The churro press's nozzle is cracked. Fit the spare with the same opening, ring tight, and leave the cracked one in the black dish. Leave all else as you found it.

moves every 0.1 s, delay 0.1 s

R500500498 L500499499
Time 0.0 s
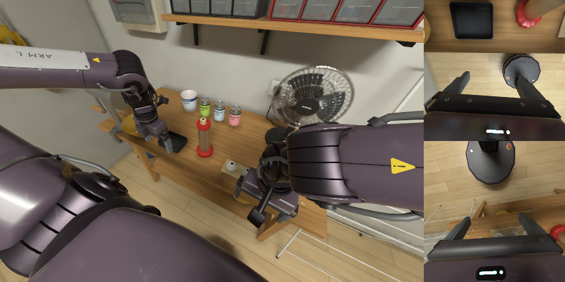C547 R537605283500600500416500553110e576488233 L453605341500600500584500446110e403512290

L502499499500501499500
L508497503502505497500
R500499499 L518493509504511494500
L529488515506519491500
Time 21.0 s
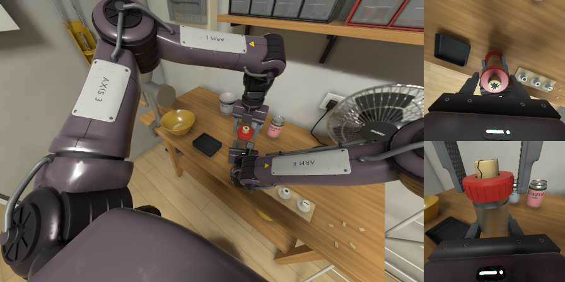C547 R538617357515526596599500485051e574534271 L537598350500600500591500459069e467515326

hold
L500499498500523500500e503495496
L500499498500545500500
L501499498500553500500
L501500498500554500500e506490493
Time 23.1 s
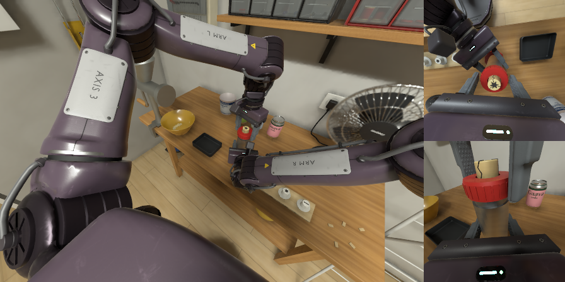C547 R538617357515526596599500485051e574534271 L537598350500600500447500585069e469509322

L501499498500554500500e502504503
L500500499500554500500
L500499499500553500500e502502501
L501499498500549500500
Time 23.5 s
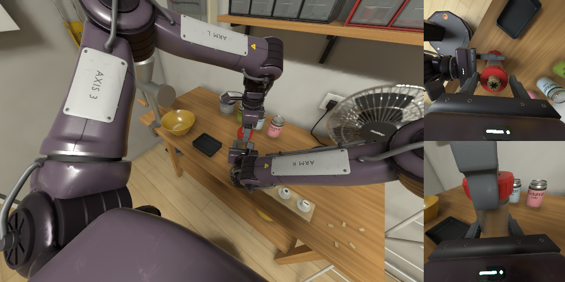C547 R538617357515526596599500485051e574534271 L537598350500600500527500596069e469508321

L500500499500530500500
L500499498500510500500
L500500498500502500500
L500499499500500500479
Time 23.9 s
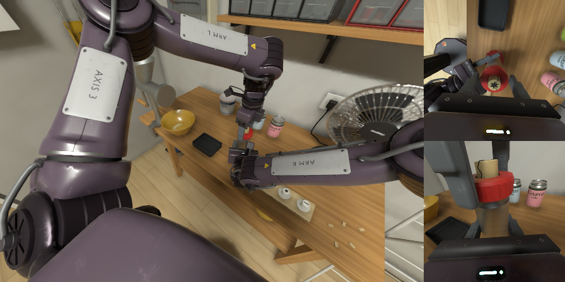C547 R538617357515526596599500485051e574534271 L537598350500600500560500580069e469508321

L500499499
hold
hold
hold
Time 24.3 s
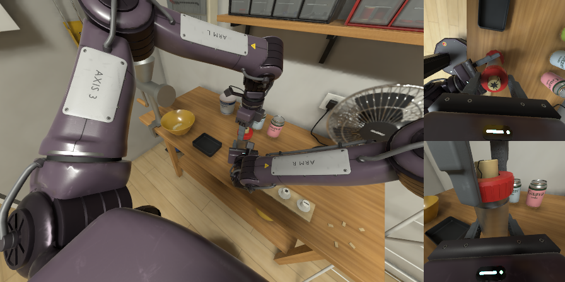C547 R538617357515526596599500485051e575534271 L537598350500600500560500580060e469508321

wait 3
L501500499501477500500
L501499499501454500500
L501499499500448500500
L501499499500447500500
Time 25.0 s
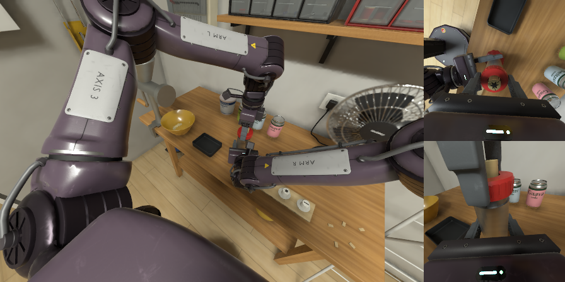C547 R538617357515526596599500485051e575534271 L537598350500600500529500596059e469510323

L500499499501446500500e501507504
L500500499501446500500e501503501
L500499499501447500500e503500500
L501499499501447500500e503501501
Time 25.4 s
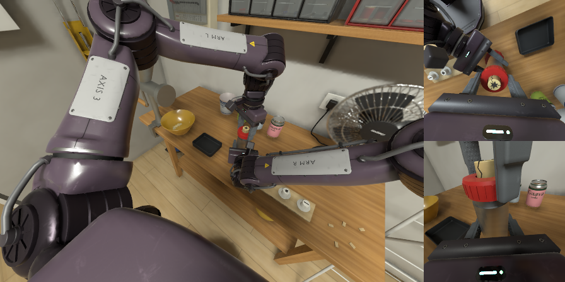C547 R538617357515526596599500485051e575534271 L537597350500600500450500586059e468513325

L501499499501447500500e503501500
L500499499501447500500e503501500
L500499499501447500500e503500500
L500499499500447500500e504501500
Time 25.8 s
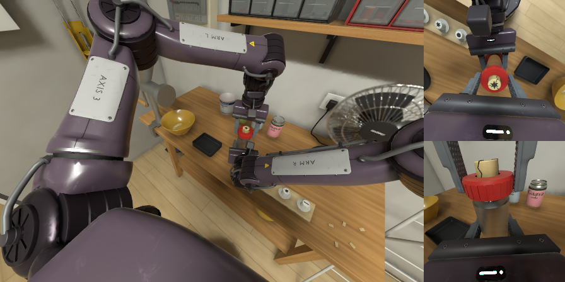C547 R538617357515526596599500485051e575534271 L537597350500600500403500522059e468513325

L500499499500446500500e505498498
L500499499500446500500
L500499499500447500500e504501500
L500499499500447500500
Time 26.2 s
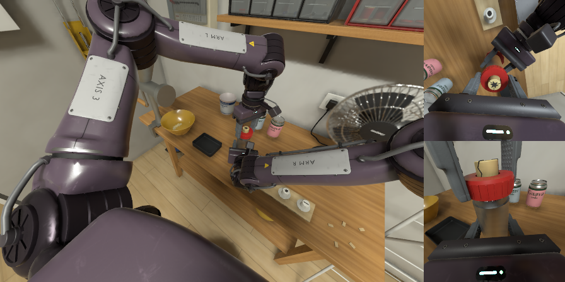C547 R538617357514526596599500485051e574534271 L537597350500600500418500443059e467513325

L500499499500446500500e504500500
L500499499500446500500
L500499499500447500500e504500500
L500499499500447500500e504500499
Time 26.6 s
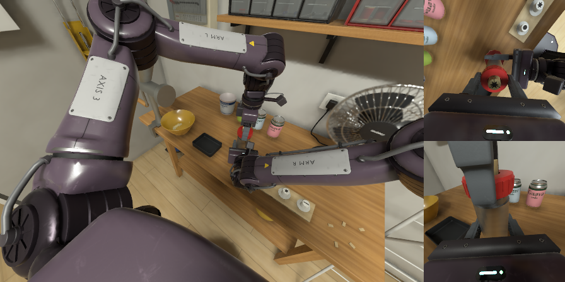C547 R538617357514526596599500485051e574534271 L537597350500600500485500401059e467513325

L500499498500447500500e504500499
L500499499500447500500e503502501
L500499499500447500500e503500500
L500499498500450500510
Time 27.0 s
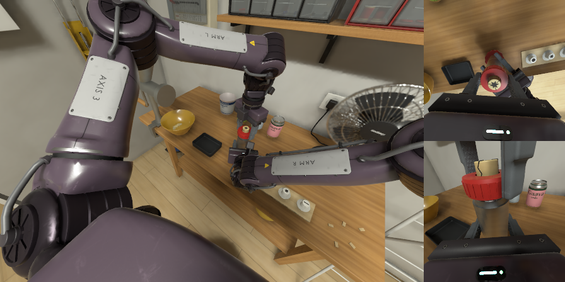C547 R538617357514526596599500485051e574534271 L537597350500600500562500422059e468513325

L500500498500469500509e503503501
L500500499500490500500
hold
L500499498500500500500
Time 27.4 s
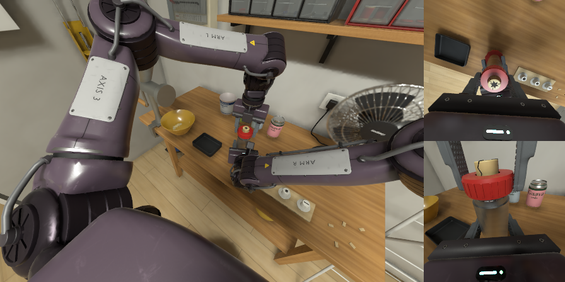C547 R538617357514526596599500485051e575534271 L537597350500600500591500459065e468513325

L500499498
hold
hold
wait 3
L501499499500523500500
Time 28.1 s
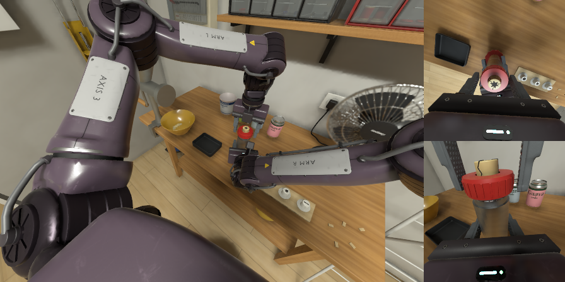C547 R538617357515526596599500485051e575534271 L537597350500600500591500459068e468513325

L501499499500546500500
L500499498500553500500e505490493
L500500498500553500500
L500500499500553500500
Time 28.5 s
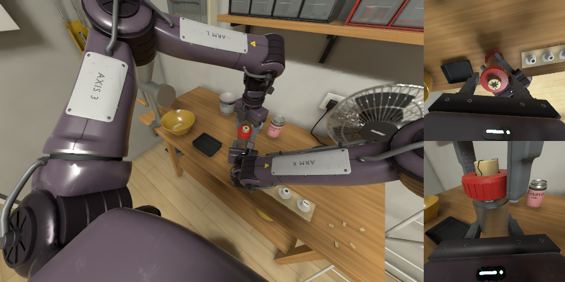C547 R538617357515526596599500485051e575534271 L537597350500600500547500412068e468510323

L500499499500553500500e505497497
L500499498500553500500e503500499
L500500499500553500500
L500499499501553500500e503502501
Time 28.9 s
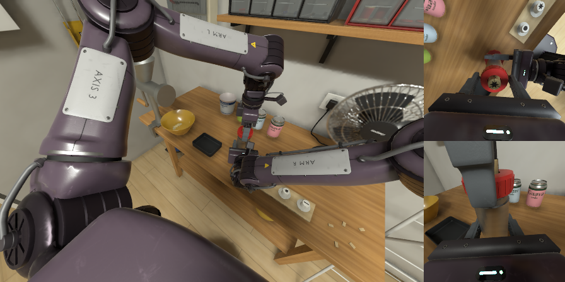C547 R538617357515526596599500485051e575534271 L537597350500600500468500405068e469508321

L501499498501553500500
L500500498500553500500e503502502
L500499499500553500500e503503503
L500499499500553500500e503502501
